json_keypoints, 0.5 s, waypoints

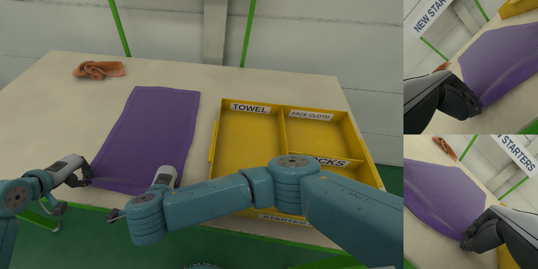R 374 69 18, 12 -2 -99, 97 -21 12, 3, tips 15 33 126, 21 50 126, 4 52 126. L 428 313 18, 13 -3 -99, -97 21 -13, 3, tips 15 -32 125, 21 -52 126, 4 -50 126. Base. Head -5 52. Camera 142 -7 554, 62 -5 -79, -8 -100 0
{"right": {"points": [359.4, 71.3, 137.0, 362.2, 71.4, 16.5, 384.9, 66.6, 19.2], "thumb": [15.3, 33.0, 125.8], "index": [21.1, 50.4, 125.7], "middle": [3.8, 52.3, 126.2]}, "left": {"points": [412.2, 316.5, 136.7, 416.5, 315.5, 16.3, 439.1, 310.6, 19.4], "thumb": [14.9, -32.4, 125.3], "index": [21.1, -51.6, 125.8], "middle": [4.0, -49.9, 126.4]}, "base": [0.0, 0.0, 0.000], "head": [-0.085, 0.905]}

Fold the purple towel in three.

{"right": {"points": [371.2, 68.8, 143.4, 372.4, 67.9, 23.0, 391.9, 63.8, 24.9], "thumb": [16.5, 54.7, 118.6], "index": [20.1, 37.4, 120.5], "middle": [4.7, 45.3, 122.7]}, "left": {"points": [423.4, 314.5, 142.7, 424.3, 314.0, 22.3, 444.0, 309.7, 24.2], "thumb": [17.1, -53.2, 118.8], "index": [20.2, -38.3, 120.7], "middle": [4.5, -44.5, 123.0]}, "base": [0.0, 0.1, 0.000], "head": [-0.083, 0.906]}
